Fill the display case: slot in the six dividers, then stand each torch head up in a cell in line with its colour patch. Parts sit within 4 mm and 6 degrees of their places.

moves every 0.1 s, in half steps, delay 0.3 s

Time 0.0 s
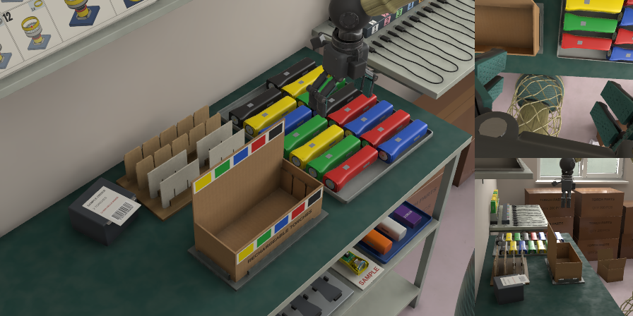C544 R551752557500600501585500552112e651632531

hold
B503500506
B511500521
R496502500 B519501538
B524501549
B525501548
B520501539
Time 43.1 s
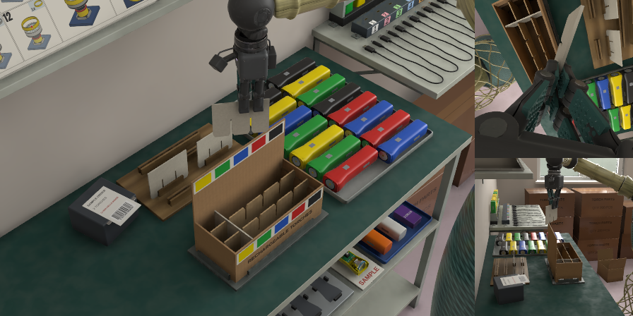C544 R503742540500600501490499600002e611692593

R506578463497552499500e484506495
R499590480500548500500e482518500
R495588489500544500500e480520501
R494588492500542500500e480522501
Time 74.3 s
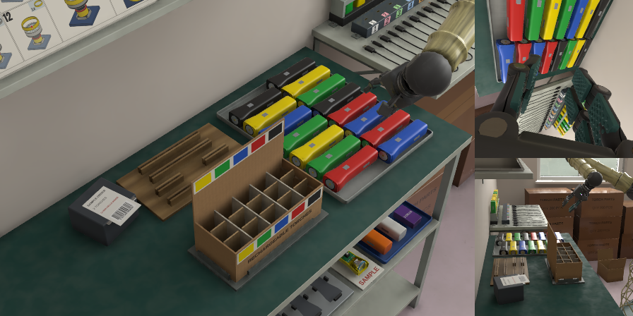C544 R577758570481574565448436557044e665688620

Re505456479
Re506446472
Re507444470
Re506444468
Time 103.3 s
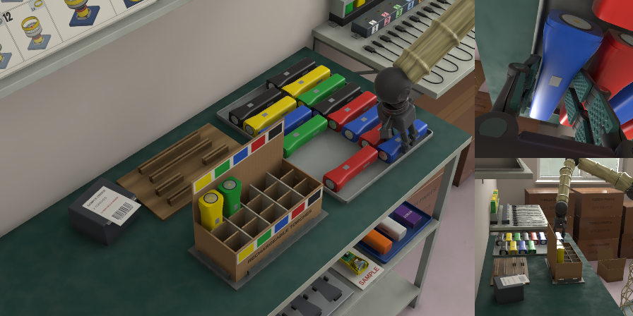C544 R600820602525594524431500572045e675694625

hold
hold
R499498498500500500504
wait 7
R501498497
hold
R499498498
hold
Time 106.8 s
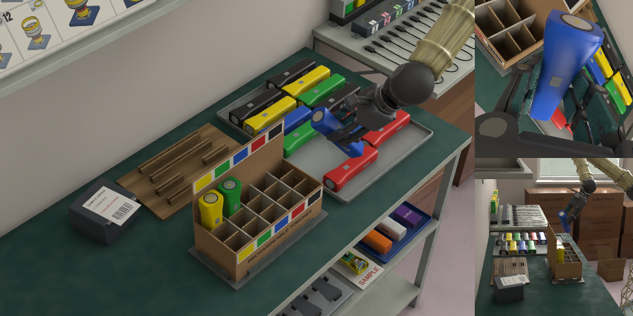C544 R551771556446577534518471594039e663671608

R397510454501530546500e368532431
R396516455501530546500e367544425
R397520456501530545500e372552417
R405520459500528543500e385556417
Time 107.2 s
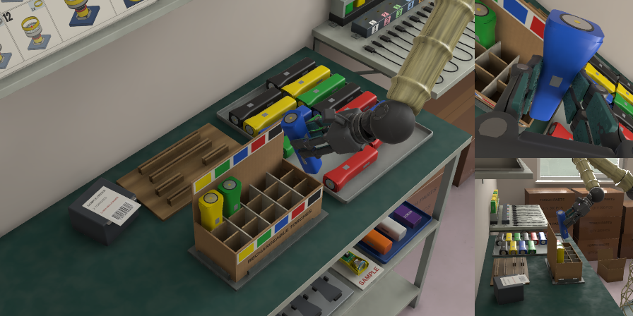C544 R531770545434557548547482586039e639672596

R427514468501522533500e414548434
R453510479503514523500
R478504491502506513500
R492502497500502504500
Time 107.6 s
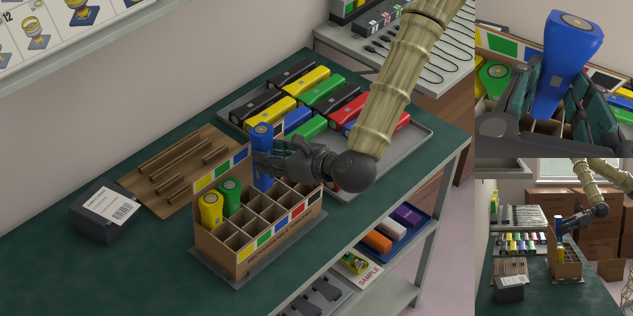C544 R510774536431536563567501574039e612682579

hold
R502500499
hold
hold
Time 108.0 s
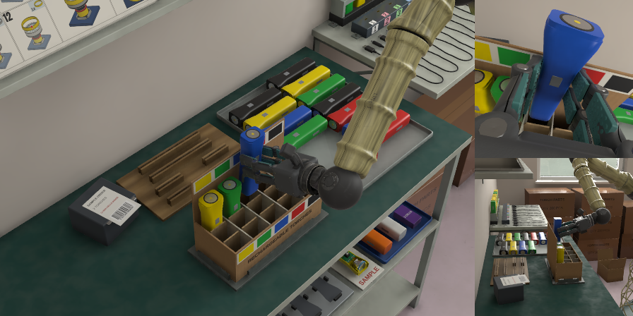C544 R505774534431531566571506571039e605686572

hold
R501500502
hold
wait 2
R496506502
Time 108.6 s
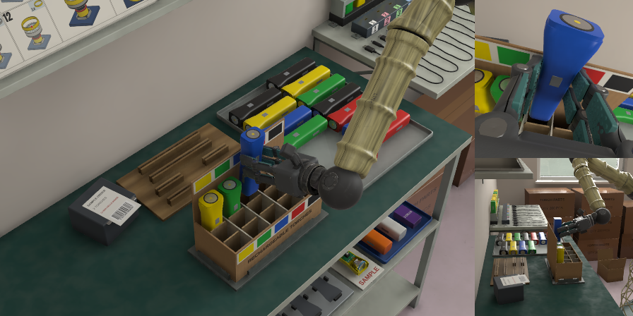C544 R505775534432531566571505571039e605686572

R494516505501500502500
R496530505
R498542501
R498556501499500498500
R496566502499500494500e479540499
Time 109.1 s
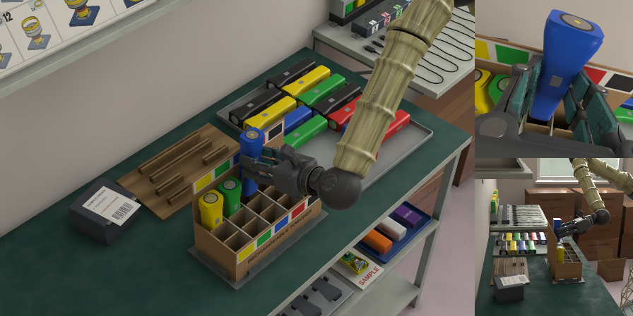C544 R505776535431530566571506571039e604687572

R495568498503500492500e473542491
R494560492507500492500e470538482
R495536491e480520483
hold
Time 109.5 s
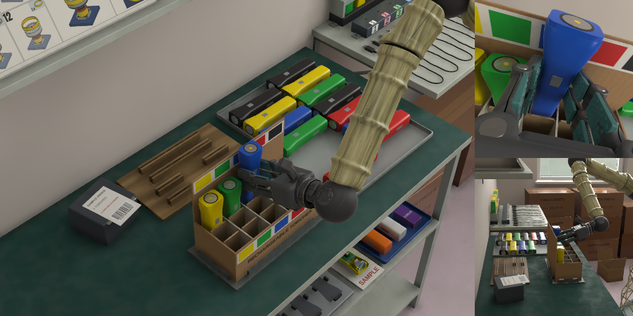C544 R504788535432532566571505571039e600694571

hold
hold
hold
hold
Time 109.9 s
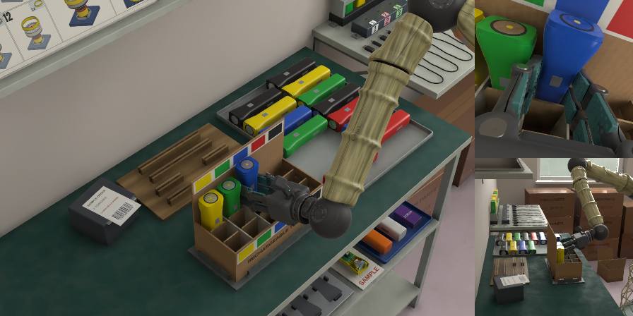C544 R503796534433532567571500571039e596699568

hold
R499500498
hold
hold
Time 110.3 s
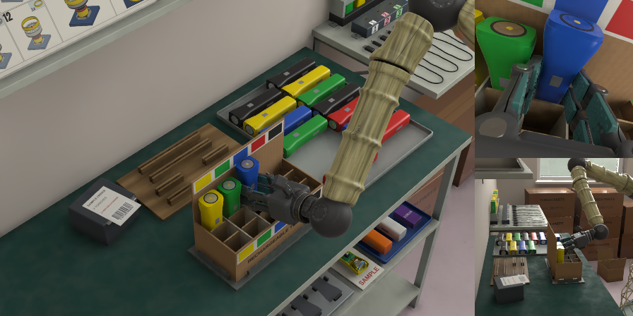C544 R503796534433532567571500571039e596699568

hold
R503498501
R503498501
hold
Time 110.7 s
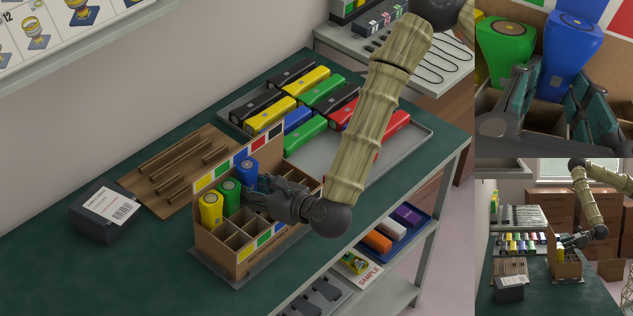C544 R503796534433532567571500571039e596699568

R500498500500500500510
R500500500500500500505
hold
hold
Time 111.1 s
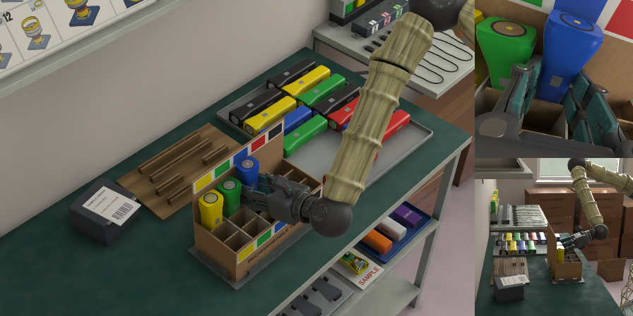C544 R503796534433532567571500571039e596699568

R500500500500500500507
hold
hold
hold
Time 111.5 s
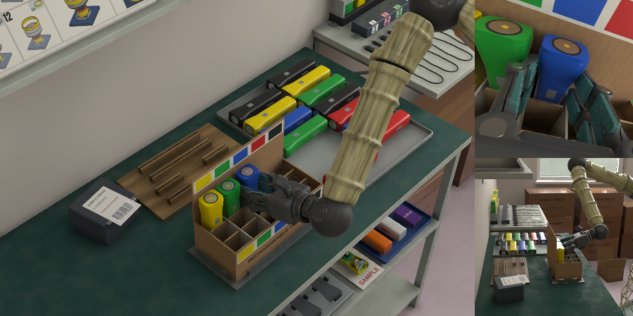C544 R503796535433532567571500571048e596699568

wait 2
R504484498
R507468496
R511452495
R510446493
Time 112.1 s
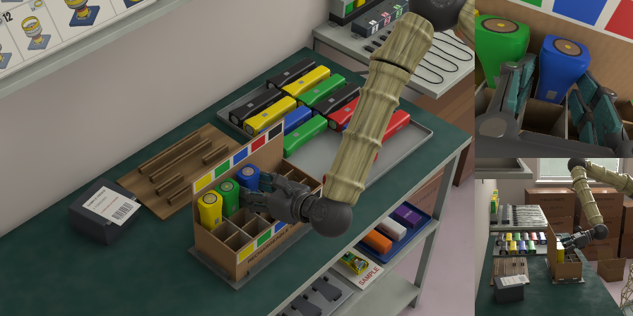C544 R503796535433532567571500571055e596699569

R509440491e522464507
R511440490e524464508
R522444491500498496500e530460509
R535448493500494491500e539456518
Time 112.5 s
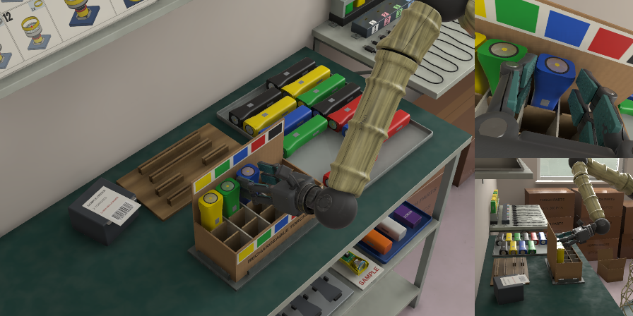C544 R505787534433532567571500571055e600692569

R550464510501486479500e557454540
R556484530500478466500e574458561
R553498538499472458500
R546502537498470456500
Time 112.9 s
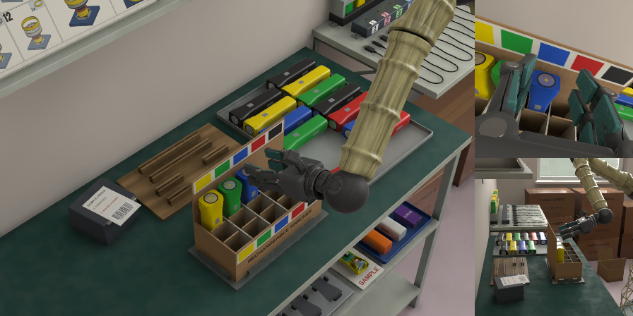C544 R510775532433535565569498572055e606684572

R541504535498470456500
R541504535499470455500
R542504534499470455500e570484545
R543504536498470456490
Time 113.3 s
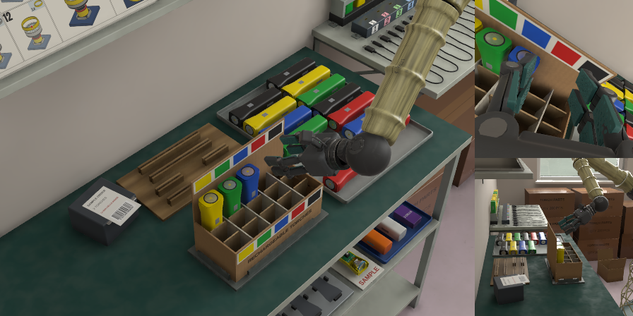C544 R521774539434554552551481584055e623676585

R541504535498470456500
R541502535499470455500e550494531
R542508534499470454500e540504529
R543514536499470454500e532510526
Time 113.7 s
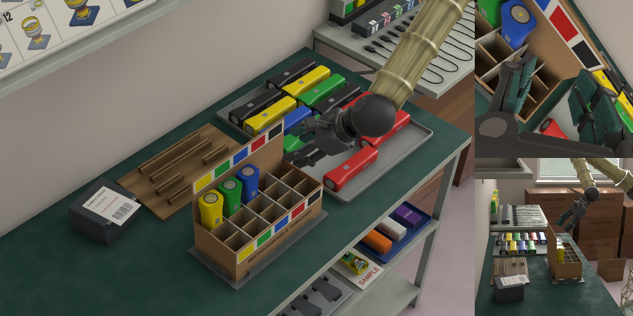C544 R530775547445574538522469592050e638672595

R545526540499470455500e520520526
R546534541499470455500e510526524
R549548542499470455500e499530521
R549558542499470455500e491536518
